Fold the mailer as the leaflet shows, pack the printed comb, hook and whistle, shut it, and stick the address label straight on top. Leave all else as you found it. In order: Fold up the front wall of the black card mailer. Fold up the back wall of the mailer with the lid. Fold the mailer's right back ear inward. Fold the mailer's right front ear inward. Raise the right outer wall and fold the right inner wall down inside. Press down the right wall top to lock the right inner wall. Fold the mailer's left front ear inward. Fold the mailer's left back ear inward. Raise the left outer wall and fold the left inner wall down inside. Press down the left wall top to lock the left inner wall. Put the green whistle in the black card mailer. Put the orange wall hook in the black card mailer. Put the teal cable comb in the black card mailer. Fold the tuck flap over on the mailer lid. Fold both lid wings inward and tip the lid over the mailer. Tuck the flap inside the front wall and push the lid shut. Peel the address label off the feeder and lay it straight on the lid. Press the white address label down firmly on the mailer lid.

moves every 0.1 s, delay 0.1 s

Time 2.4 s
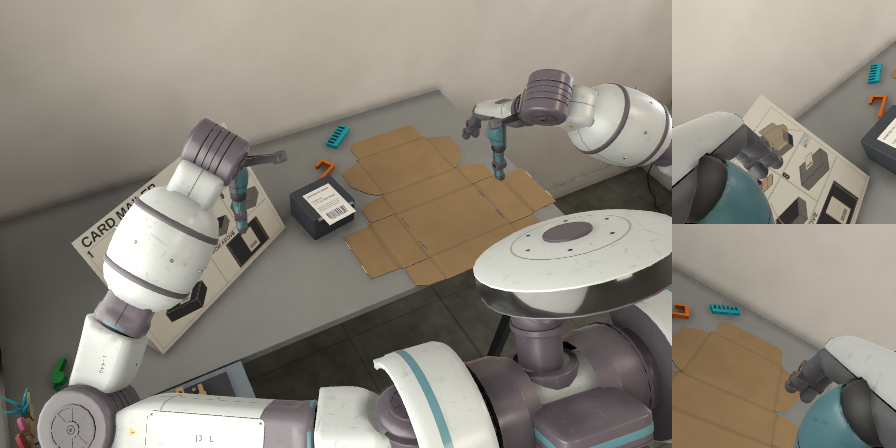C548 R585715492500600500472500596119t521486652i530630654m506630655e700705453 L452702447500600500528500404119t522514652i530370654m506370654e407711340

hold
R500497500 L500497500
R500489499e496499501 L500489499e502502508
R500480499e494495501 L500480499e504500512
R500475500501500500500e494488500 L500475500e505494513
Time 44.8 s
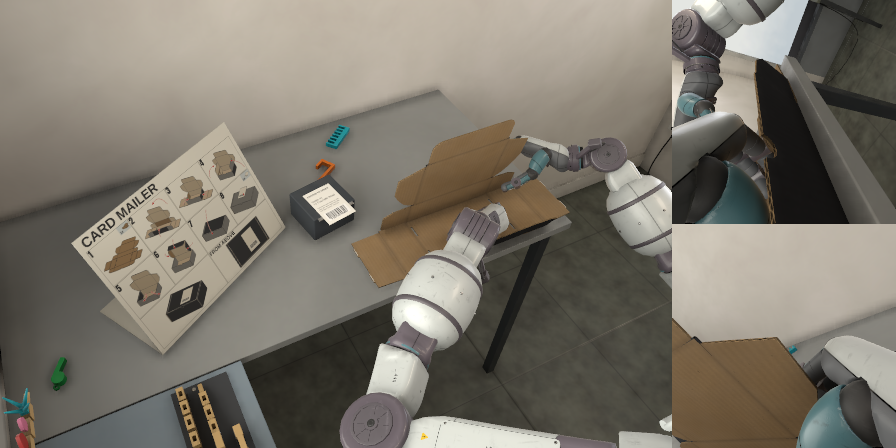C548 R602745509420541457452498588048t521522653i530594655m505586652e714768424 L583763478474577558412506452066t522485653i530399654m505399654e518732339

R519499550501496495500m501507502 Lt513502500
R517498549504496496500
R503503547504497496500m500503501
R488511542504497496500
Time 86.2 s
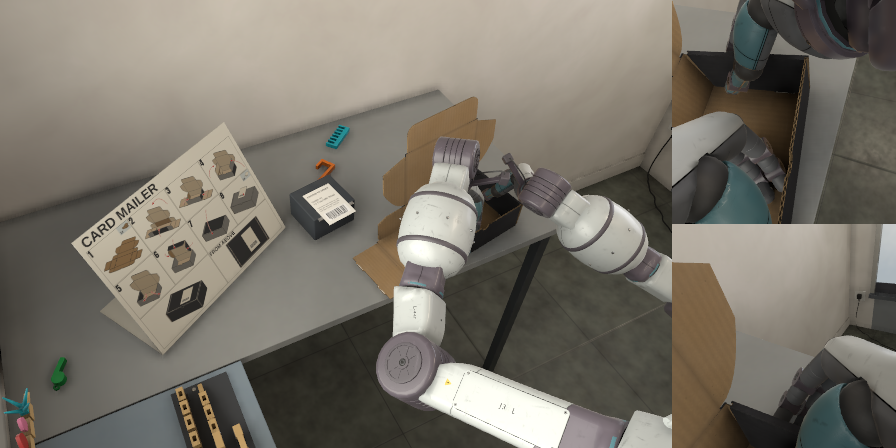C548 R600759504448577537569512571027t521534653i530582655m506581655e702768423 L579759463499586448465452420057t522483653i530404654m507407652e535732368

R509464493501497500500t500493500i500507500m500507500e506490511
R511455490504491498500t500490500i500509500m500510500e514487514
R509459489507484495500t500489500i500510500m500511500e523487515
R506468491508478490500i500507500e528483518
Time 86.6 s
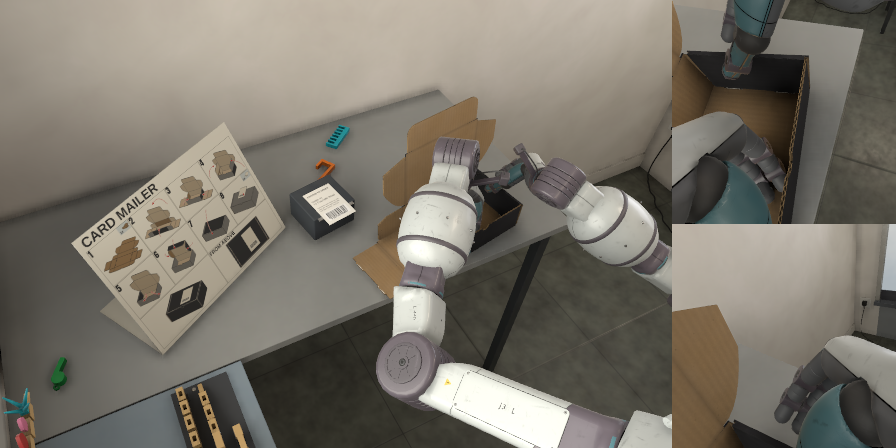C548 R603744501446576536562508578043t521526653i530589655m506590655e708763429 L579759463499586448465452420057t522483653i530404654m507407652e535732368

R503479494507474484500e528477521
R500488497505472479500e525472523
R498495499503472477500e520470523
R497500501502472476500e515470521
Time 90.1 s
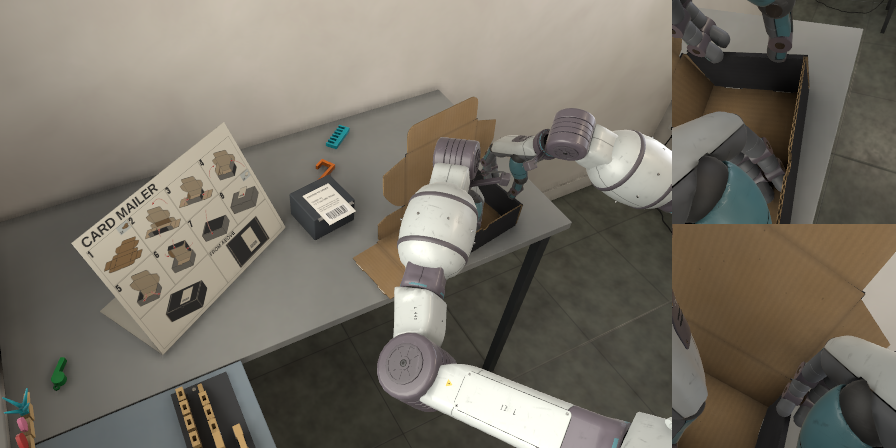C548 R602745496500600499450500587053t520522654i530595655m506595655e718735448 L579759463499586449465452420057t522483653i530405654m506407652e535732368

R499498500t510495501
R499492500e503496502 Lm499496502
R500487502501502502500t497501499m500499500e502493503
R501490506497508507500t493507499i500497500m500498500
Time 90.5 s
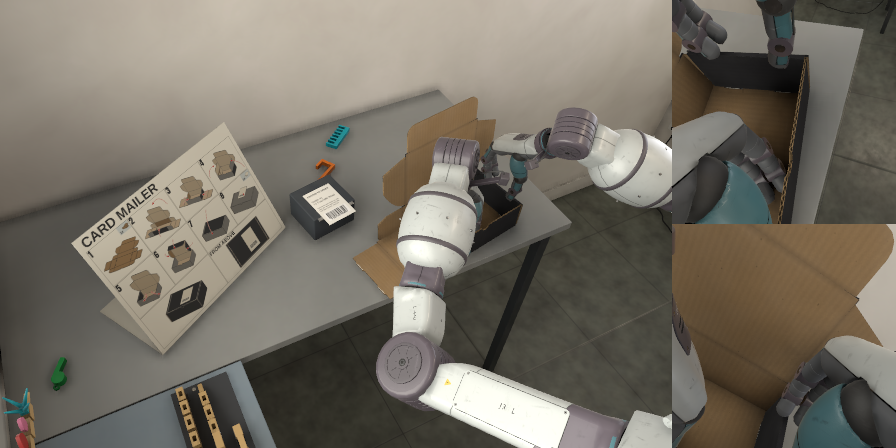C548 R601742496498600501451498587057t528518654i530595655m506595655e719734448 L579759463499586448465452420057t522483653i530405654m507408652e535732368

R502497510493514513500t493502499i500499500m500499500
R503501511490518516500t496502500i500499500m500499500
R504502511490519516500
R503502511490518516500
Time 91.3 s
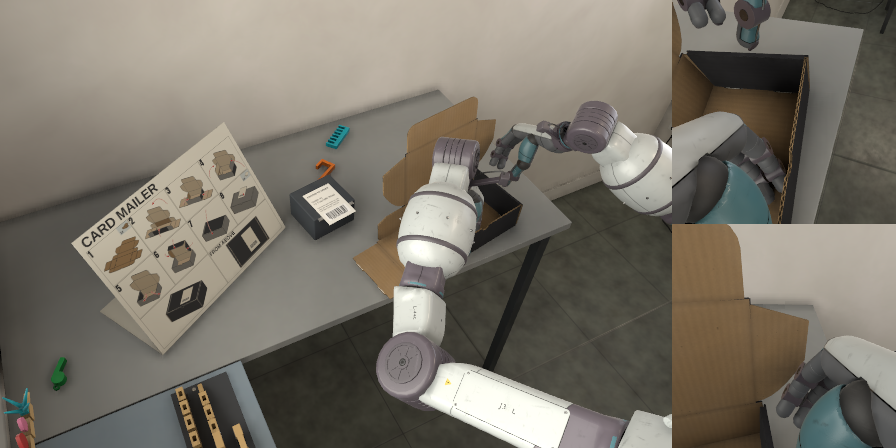C548 R603740504450586488498512599051t521522654i530593655m506594655e721749440 L579759463499586448465452420057t522483653i530405654m506408652e535732368

R502503510490518516500t500502500
R502504509490517516500t500501500i500499500m500499500
R502505509489515516500t500499500i500501500m500501500
R501506507491509513500i500502500m500502500
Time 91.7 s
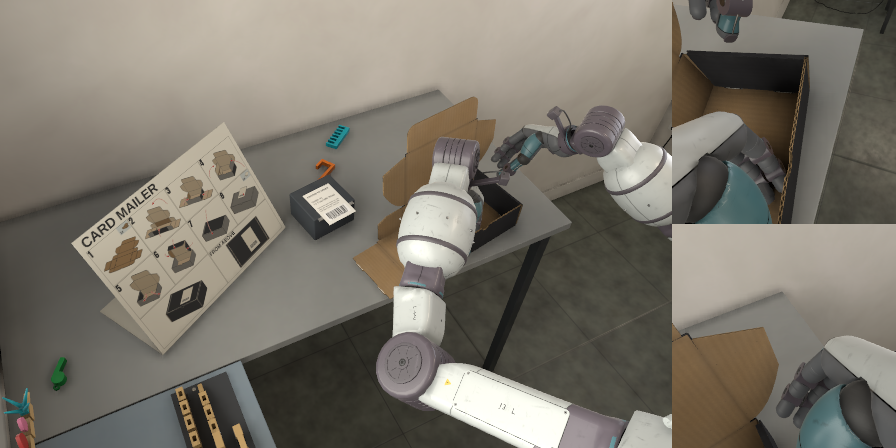C548 R604740508428569491517530594050t522523654i530593655m506593655e719758434 L579759463499586448465452420057t522483653i530405654m506408652e535732368

R500506506494504509500i500501500m500501500
R499506504496499507500t500496500i500504500m500503500
R499506504496497506500t500499500i500501500m500501500
R499507503496495506500t500496500i500504500m500504500
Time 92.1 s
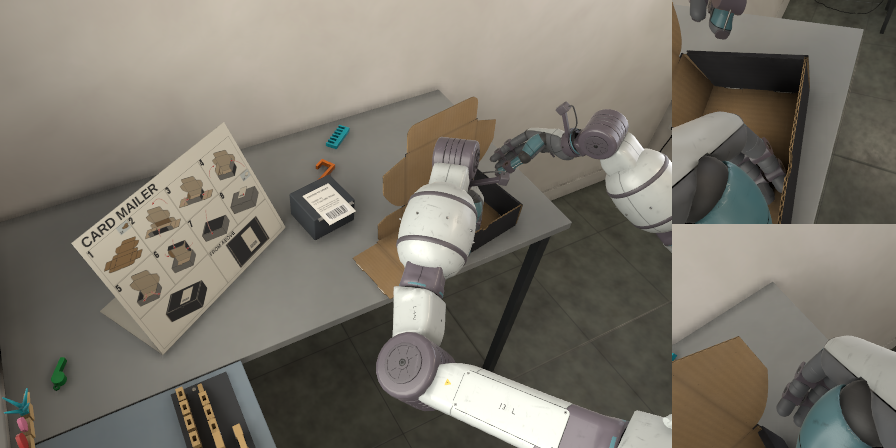C548 R604742509421559487514539591056t521520654i530596655m506596655e719762431 L579759463499586448465452420056t522483653i530405654m506408652e535732368

R499506504496495506500t500499500i500501500m500501500
R499507504496495506500t500496500i500504500m500504500
R498507503496494507500t500499500i500501500m500501500e504502498
R499508503496494507500t500496500i500503500m500504500e504502498
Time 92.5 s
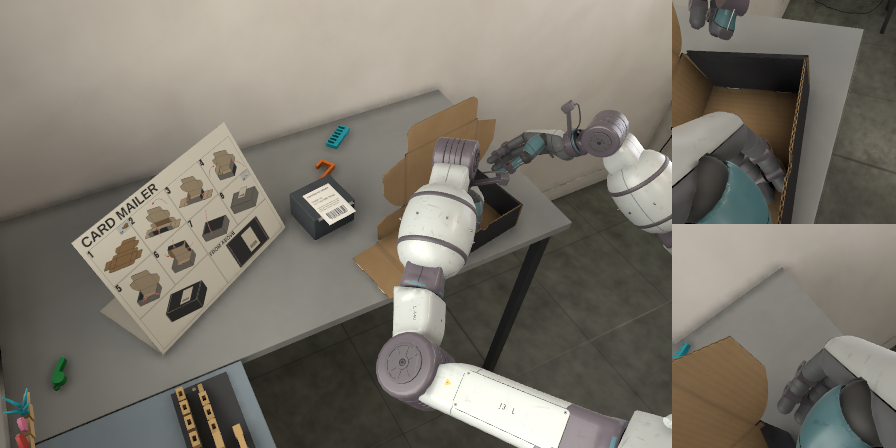C548 R603744510417551477503545589062t521517654i530599655m506599655e720763429 L579759463499586448465452420057t522483653i530405654m506408652e535732368

R500507504496495506500t500499500i500501500m500501500
R499507504496495506500t500496500i500504500m500504500
R498506504497494506500t500499500i500501500m500501500
R497507505497494507500t500496500i500504500m500504500
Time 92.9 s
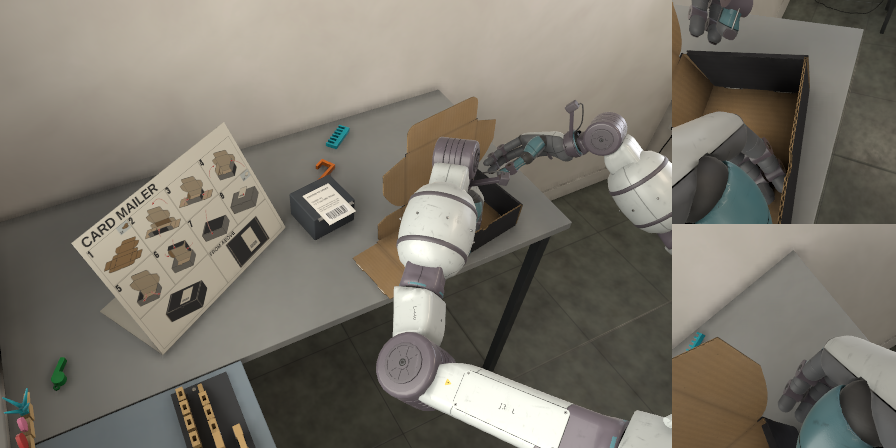C548 R603746511415541468491549587067t521514654i530602655m506602655e720764428 L579759463499586448465452420056t522483653i530405654m506408652e535732368

R496508506497493509500t500498500i500501500m500501500
R492512509498489513500t500495500i500504500m500504500
R489515511499486516500t500493500i500507500m500507500
R487511507498485514500t500492500i500508500m500508500
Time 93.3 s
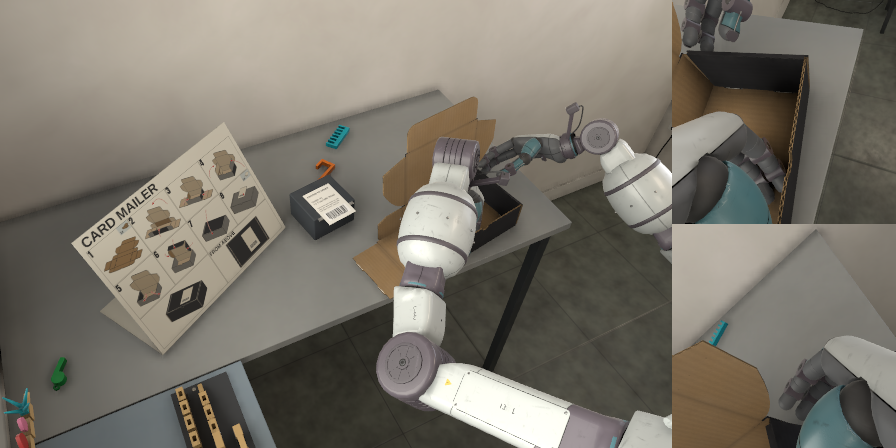C548 R600749513415525453469547582077t521510654i530606655m506607655e715765427 L579759463499586448465452420056t522483653i530405654m506408652e535732368

R488505501498486510500i500506500
R488501496498486507500
R490502494497486505500
R495501492496489504500
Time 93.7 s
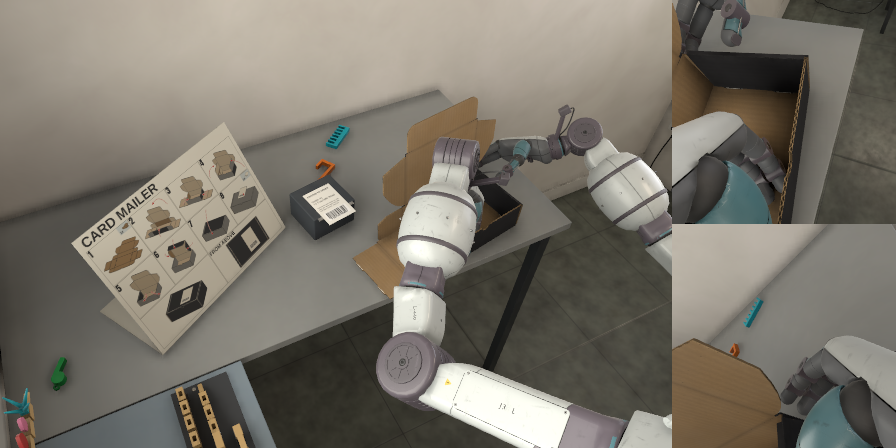C548 R596750511425513435446545572088t521504654i530612655m506612655e706760431 L579759463499586448465452420057t522484653i530405654m506408652e535732368

R501500491495493502500
R502501494
R500501497
Rm500496500
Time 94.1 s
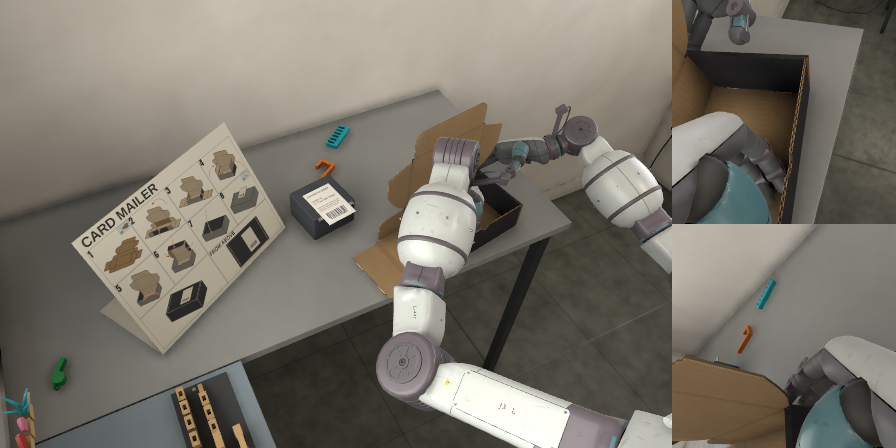C548 R596749509429509431441546566090t521504654i530612655m506616654e705760431 L579759463499586448465452420056t522484653i530405654m506408652e535732368

R499502499499499500500m500495500
Rm500494500
hold
R498501499500500499500m499493500
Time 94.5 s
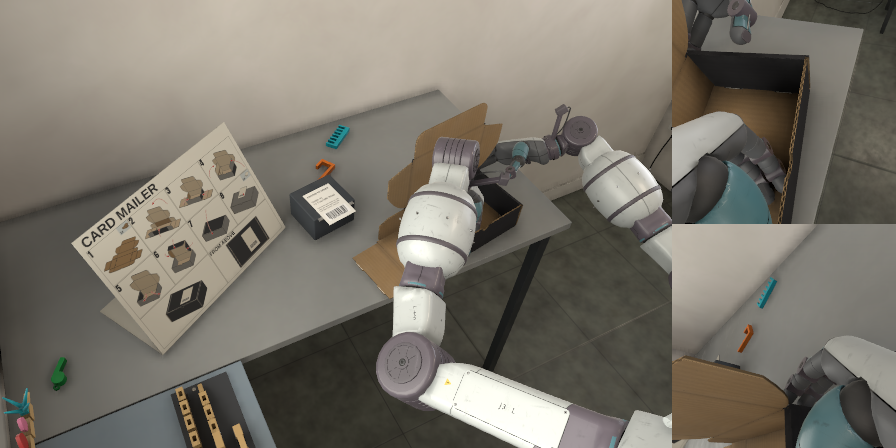C548 R597749509429508430440546566090t521504654i530612655m506615654e705760431 L579759463499586448465452420056t522484653i530406654m506408652e535732368

R496502497502500500500
R494504495504500500500m499493500
R495506495507500501500m500493500
R497508497510499502500
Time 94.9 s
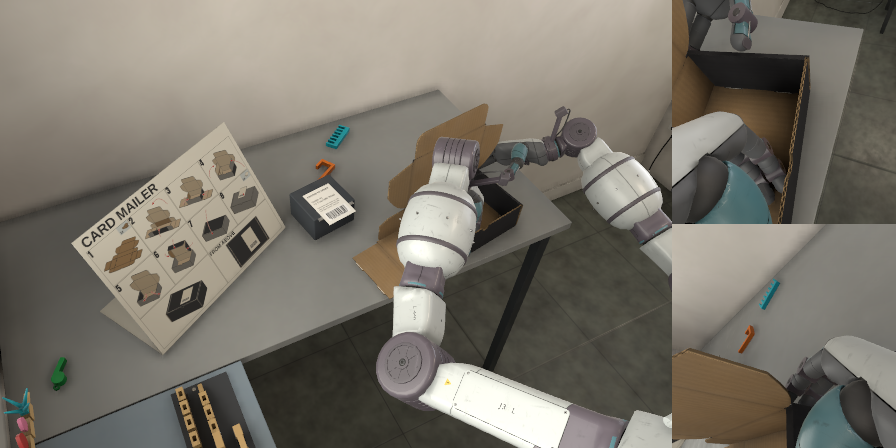C548 R595750507429513431440541569088t521504654i530612655m506613654e705761430 L579759463499586448465452420056t522484653i530406654m506408652e535732368

R498509499511498503500m500494501
R499510499511497503500
R499509500510498503500
R499509500509499502500t497500499m499498500
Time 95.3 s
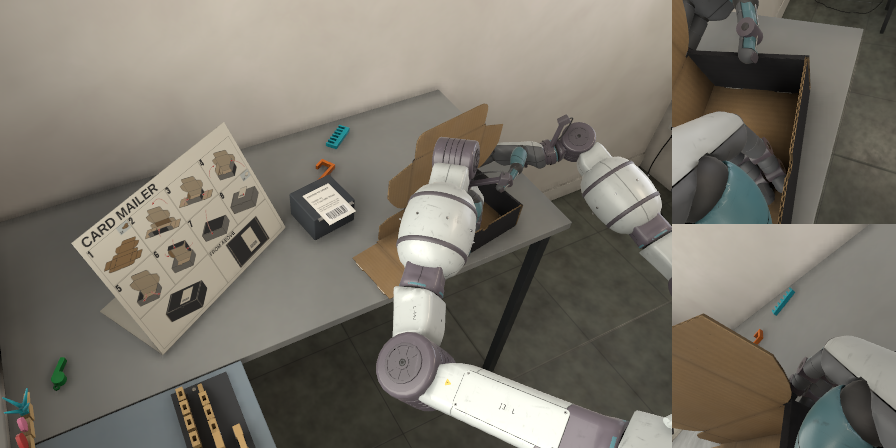C548 R595753507430521432437526573088t527503654i530612655m506609655e705762429 L579759463499586448465452420056t522484653i530405654m506408652e535732368

R499509499508499502500t494501499
R499510499509500503500t490502499m499500499
R499511500509500503500t487501500m499501500
R499512500509500503500t485501500m500502500
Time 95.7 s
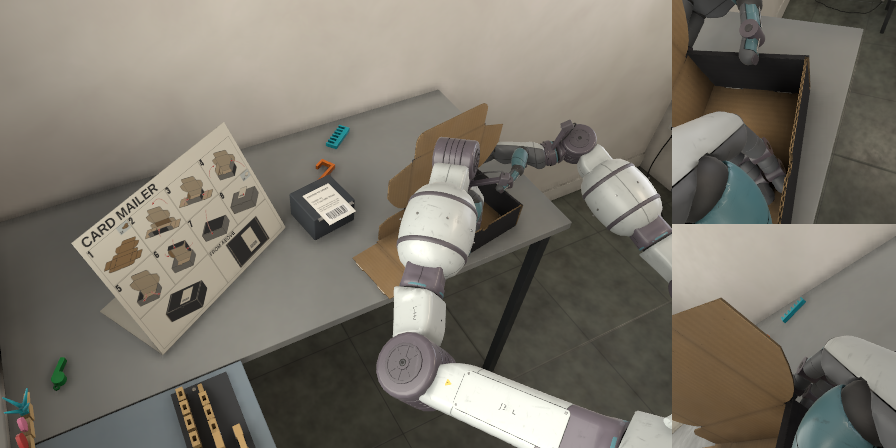C548 R595753507430526434435516575087t535503653i530612655m505609654e705764428 L579759463499586448465451420057t522484653i529405654m506408652e535732368

R498512499507500502500m501503500
R498513499t478502499m501503500
Rt475502499
Rt472502499
Rt471503499
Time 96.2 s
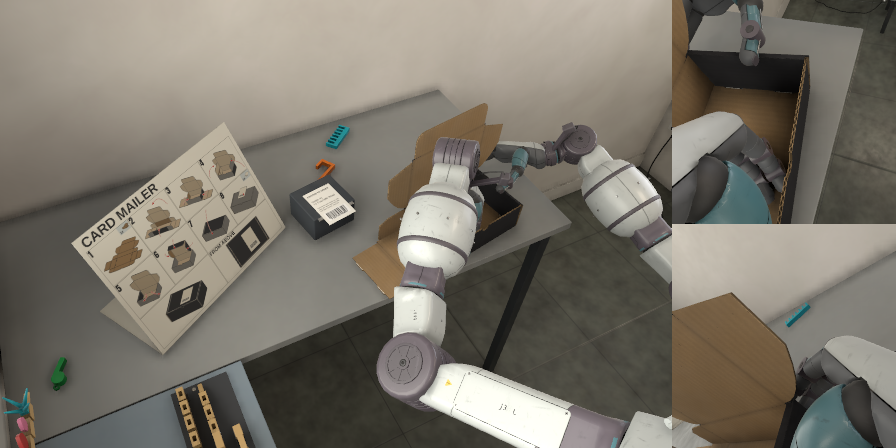C548 R595753507430528435435513575089t536503653i530612655m506612655e705764428 L579759462499586448465452420057t522483653i529405654m506408652e535732368

Rt469503498
Rt467504498 L497506500
Rt469503498 L496501499
Rt468503497 L496495499499499500500t499496500i500501500
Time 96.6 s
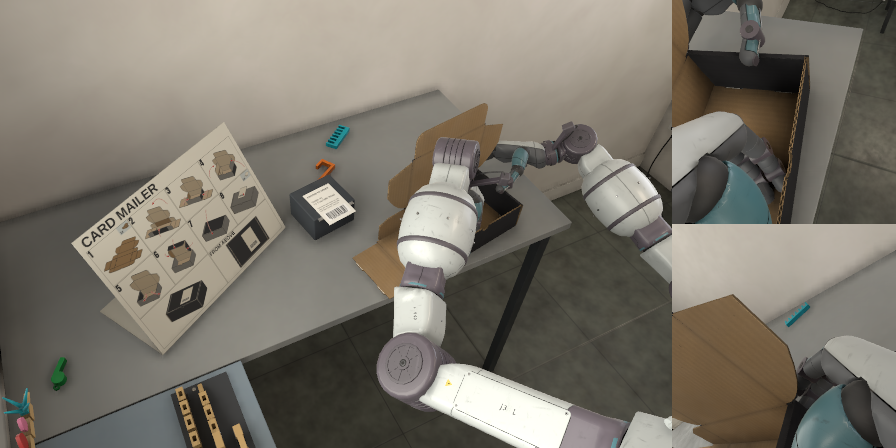C548 R595753507430528435435513575089t533503653i530612655m506612655e705763428 L579759462499586448465451420057t522483653i529404654m506407653e535732368

Rt467504497 L504492505507494501500t500486498i500508499m500502500
L513491511516489502500t501475496i500515498m500508499
Rt467506497 L518493513521487502500t502468492i500521496m500512497e492511480
Rt466506496 L518493514522487502500t499506501i500497501m500500501
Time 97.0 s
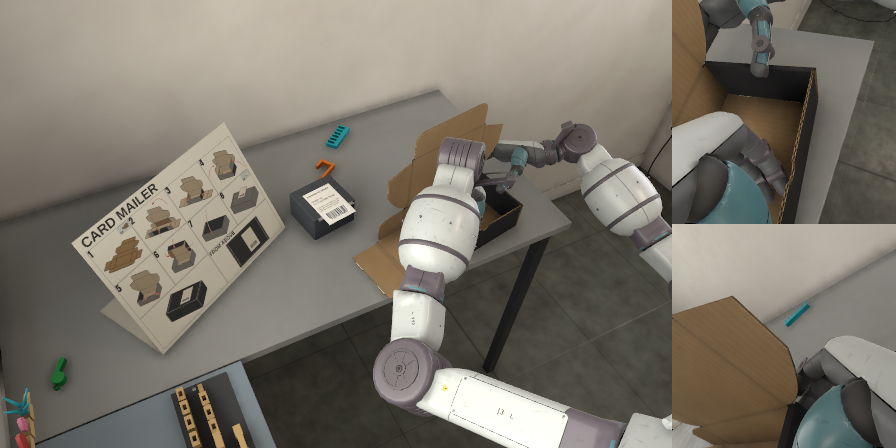C548 R595753507430528434435514575090t532502653i530612655m506612655e705763428 L582756465503592462475464410031t523464651i529416653m506410653e532735363

Rt465506496 L519494514522487502500t498514503i500493502m500499502
Rt465505496 L519495515522487502500t498508503i500495502m500498502
Rt465506496 L520497514522487501500t501489498i500508499m500504499
L520496514522487501500t500499500i500499500m500501500
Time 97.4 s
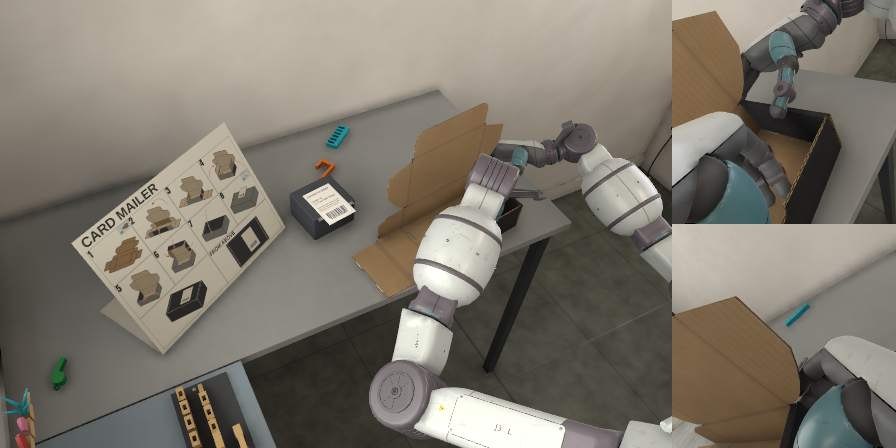C548 R595752507430528434436514575090t531502653i530612655m506612655e705763428 L591753471505600494494495400037t521470653i529414654m506411654e532742356

Rt464506495 L520497514522487502500i500497501m500501501
Rt464506495 L521496515522487502500t499508502m500500501
L520493514519488502500t500503501
L518489514516491502500
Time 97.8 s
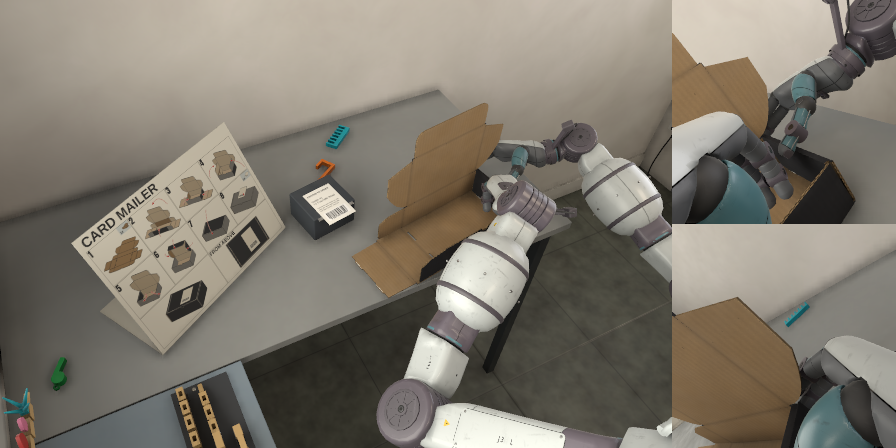C548 R595752507430528435436514575090t529502653i530612655m506612655e705763428 L600749477502596527513526404038t521471653i529413655m506413655e538752354

L517488514509495501500e514506513
Rt465507496 L514491513e510499516
L507495509e505497511
hold
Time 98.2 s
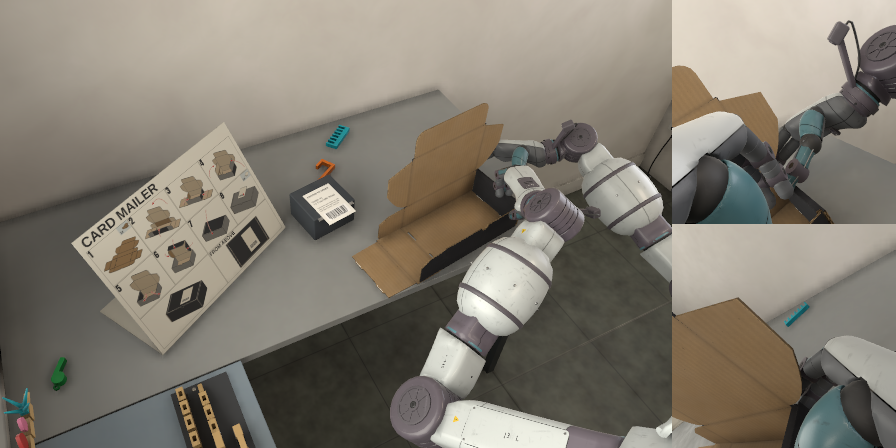C548 R595752507430528435436514575090t529502653i530612655m506612655e705763428 L607743482499593538518537409038t521471653i529413655m506413655e543753359

L499503502500500500500
hold
hold
R499503503500500500500
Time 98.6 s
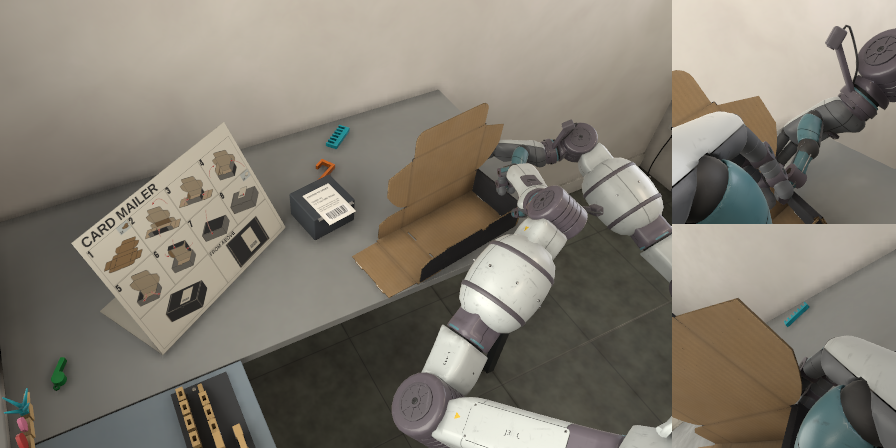C548 R595752507430528435436515575090t529502653i530612655m506612655e705763428 L607743482499593538518537409038t521471653i529413655m506413655e543753359

Rt466508495
Rt470508495
Rt478509496
Rt480509497
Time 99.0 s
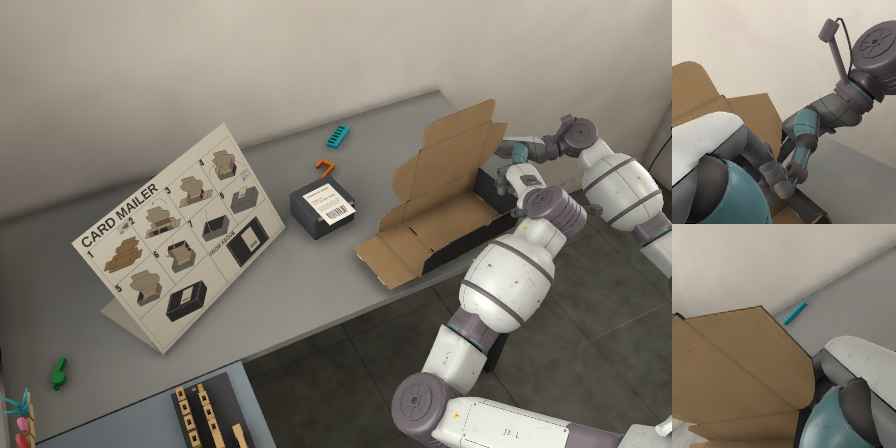C548 R595750508430528434436518575090t516502652i530612655m506612655e705762430 L607744482499593538518537409038t521471653i529413655m506413655e543753359

Rt481509497
R500515501t482509498
R501525500507499505500t483510498 L500502505
R501534500510499507500t483510498e505513489 L501502507
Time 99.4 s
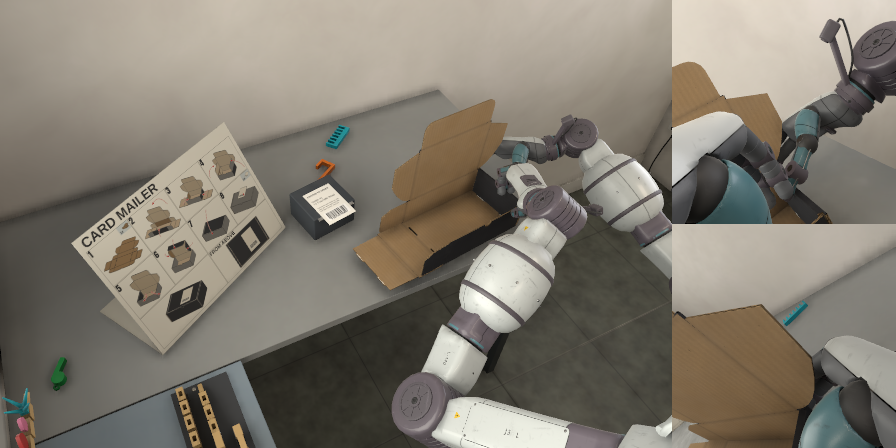C548 R595751507430528434436515575090t523502653i530612655m506612655e705762429 L607743482499593538518537409038t521471653i529413655m506413655e543753359

R500533500508499505500t478510498
Rt470509498
Rt467509498
Rt465509498
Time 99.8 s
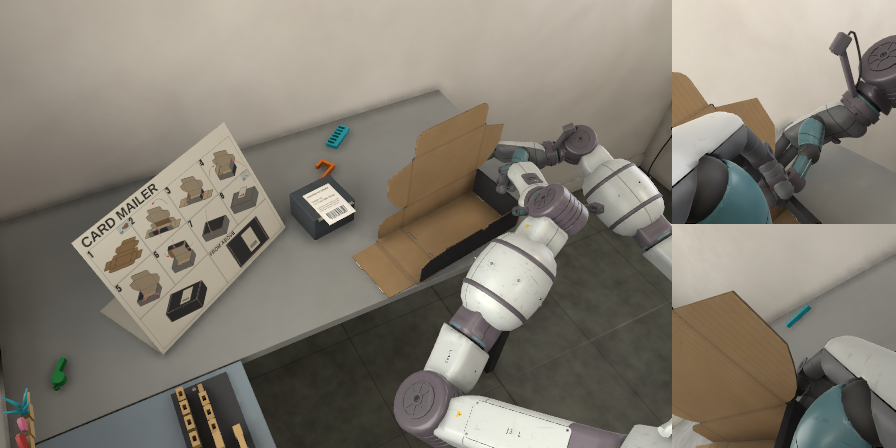C548 R595754507430529435435512575090t538502653i530612655m506612655e707763429 L607743483499593538518537409038t521471653i529413655m506413655e543753360

R499521500505500503500t463509497
Rt462510497
Rt461510497 L498504504
L498505506
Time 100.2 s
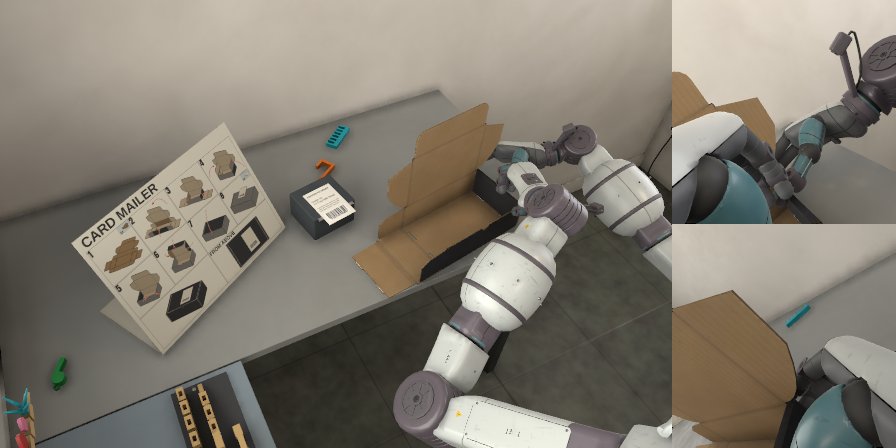C548 R595754507430529435435512575089t538503653i530612655m506612655e707763429 L607743483499593538518537409038t521471653i529413655m506413655e543753360

Rt461509497 L498505506
hold
hold
L498509504
L498514504
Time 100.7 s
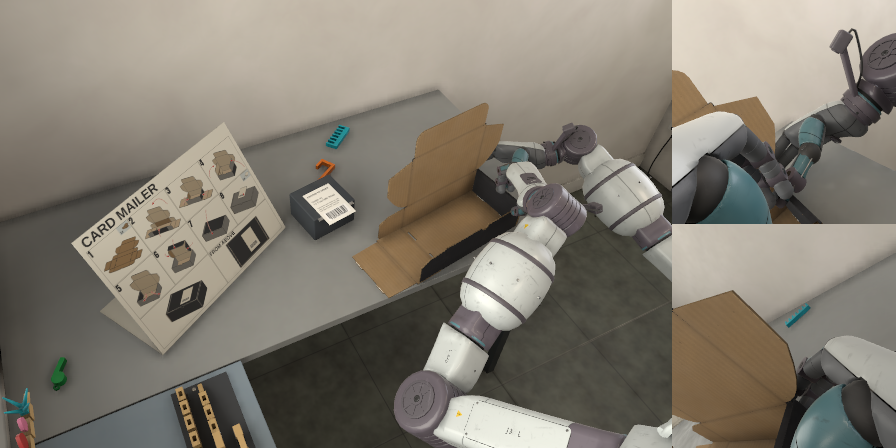C548 R595754507430529435435512575089t537503653i530612655m506612655e707763429 L607744484499593538518537409038t521471653i529413655m506413655e544753360

L498517504
Rt461508497 L498518504
L498518504t499498499
Rt460507497 L498520505m500496501
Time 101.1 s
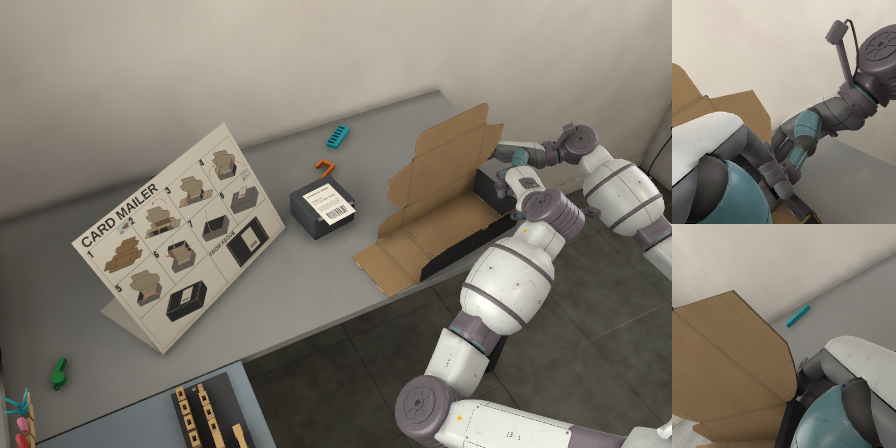C548 R595754507430529435435512575088t537504653i530612655m506612655e707763429 L607747483498592539518538409038t522472654i529412655m506416654e544756357

L497524506
Rt460505496 L497527506t498498500i501502500m500496501
Rt460504496 L497528507
Rt460503496 Li501505500m500497501
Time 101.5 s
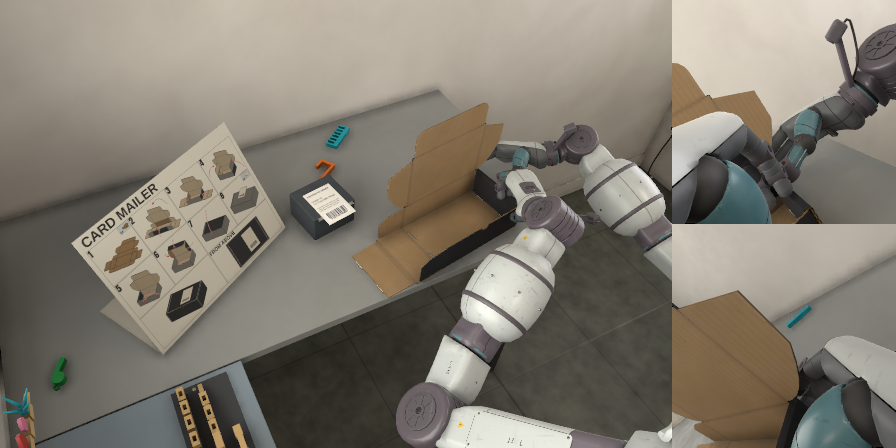C548 R596753507430529435435511575086t535506653i530612655m506612655e707763429 L607748483498591542518542411039t521471653i530409655m506413654e544757355

Rt460502496
Rt459501495 Li500507500
Rt459501495 Lt499500500i500508499m500497501
Rt459500495
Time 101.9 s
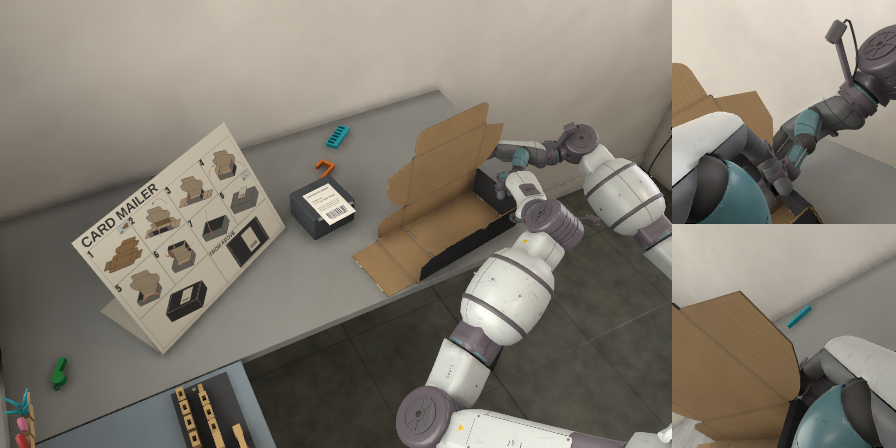C548 R596753507430529435435511575086t535506654i530612655m506612655e707763429 L607748483498590543518543411039t521471653i530409655m506413654e544758355

L497524508i500509499
R498525501t459499495 L497516508i500510500e498494507
Rt459498494 L497507508493501500500i500511500
L497499507i500511499
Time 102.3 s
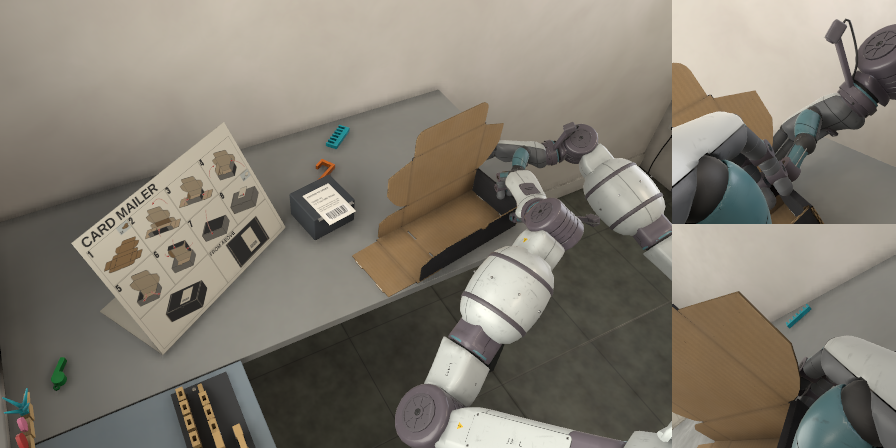C548 R595753507430529435435512575088t535504653i530612655m506612655e707763429 L607748483498591542518541411039t521472653i530411655m506414654e543756356

Rt459499494 L496493505494501499500t500499500i499507499m500499501
Rt459500495 L488494499493501495500m500504501
L481500494492502490500t501492498i500503499m500502499
L480507494489502484500t501480495i500510497m500506497
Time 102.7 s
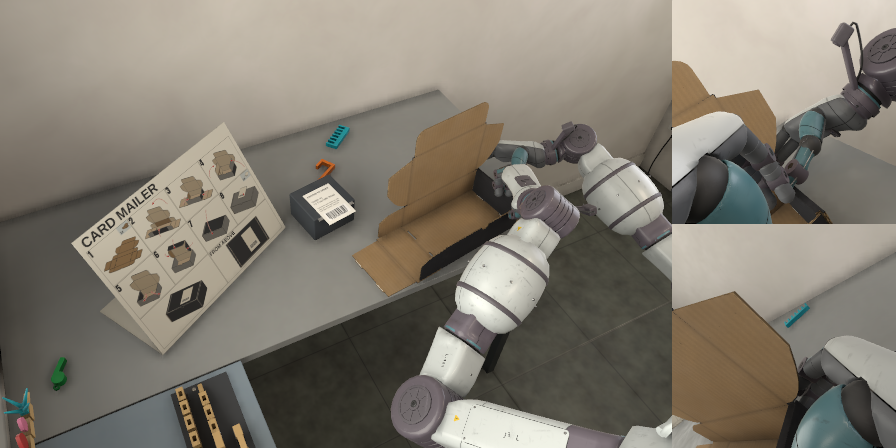C548 R595753508430529435435513575091t535501653i530612655m506612655e707763429 L603745482505594534518532407034t522472653i530419654m506416655e541753356

Rt459501495 L484511497487502479500t502470492i500517495m500507497e491496491
L486512500486501478500t501473492m500507498
Rt459501495 L486512501487500478500t499481494m500505499
L488516504490496477500t497483494i500503499m500504499
